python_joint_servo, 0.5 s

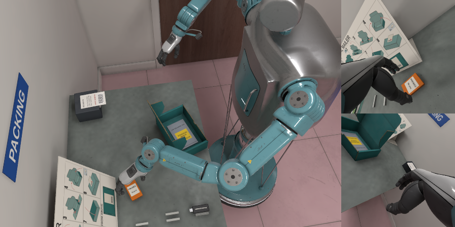R joints 13 79 -28 131 52 -48 22, 387 -301 143, 4 -4 -100, 87 50 1, 57, tips 15 11 125, 21 83 125, 4 83 125. L joints 56 28 -57 72 21 -71 60, 620 261 73, -1 5 -100, -93 -36 -1, 77, tips 15 -1 125, 21 -92 126, 4 -93 125. Torso joints 370. Base. Camera 513 702 1211, -7 -55 -84, -99 15 -2
right.servo_j([0.224, 1.379, -0.488, 2.279, 0.916, -0.832, 0.381])
right.gripper.move(0.057)
right.move_thumb(0.015, 0.011, 0.125)
right.move_index(0.021, 0.083, 0.125)
right.move_middle(0.004, 0.083, 0.125)
left.servo_j([0.971, 0.491, -0.997, 1.251, 0.362, -1.238, 1.044])
left.gripper.move(0.077)
left.move_thumb(0.015, -0.001, 0.125)
left.move_index(0.021, -0.092, 0.126)
left.move_middle(0.004, -0.093, 0.125)
torso.move(0.370)
base.move(0.000, 0.000, 0.000)

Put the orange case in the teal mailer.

right.move_thumb(0.015, 0.011, 0.124)
left.servo_j([0.927, 0.429, -1.009, 1.096, 0.309, -1.103, 1.056])
left.gripper.move(0.065)
left.move_thumb(0.015, -0.007, 0.125)
left.move_index(0.021, -0.087, 0.126)
left.move_middle(0.004, -0.086, 0.125)
